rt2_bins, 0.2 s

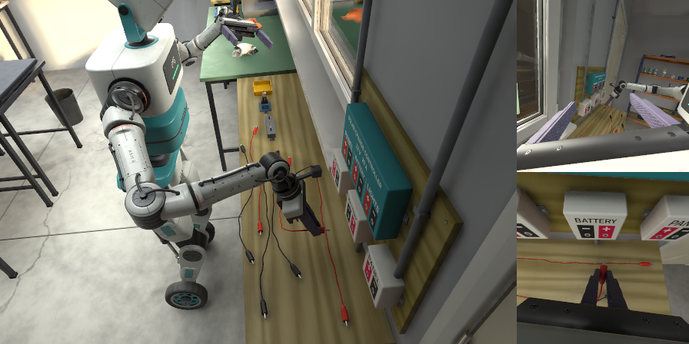R 554 -420 158, 42 -3 -91, -8 -100 0, 16. L 396 178 457, 38 -92 -7, -87 -39 32, 128. Base. Camera 450 -1022 948, -5 73 -68, 100 0 -7

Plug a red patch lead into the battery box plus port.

0 150 123 130 128 127 150 254 128 128 128 128 128 128 0 128 128 128
